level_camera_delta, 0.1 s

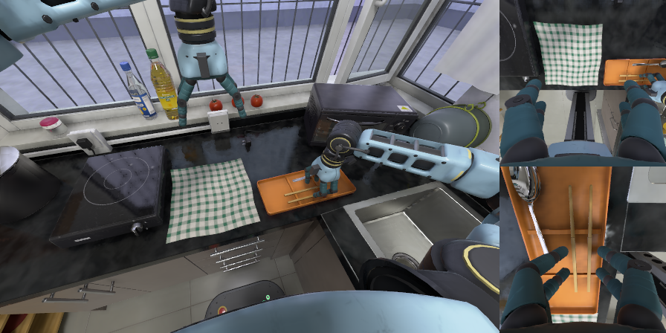R 233 492 321, 0 100 1, 27 1 -96, 40, tips 19 -28 131, 19 28 131, -19 28 131, -19 -28 131. L -85 209 336, 0 100 0, 97 0 24, 112, tips 19 66 131, 19 -66 131, -19 -66 131, -19 66 131. Base. Head -14 50. Camera 551, 0 77 64, 100 0 0

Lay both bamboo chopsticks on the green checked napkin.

R488511495500500501499t500499500i500500500m500500500r500500500 L500500500 B500500500 E499500
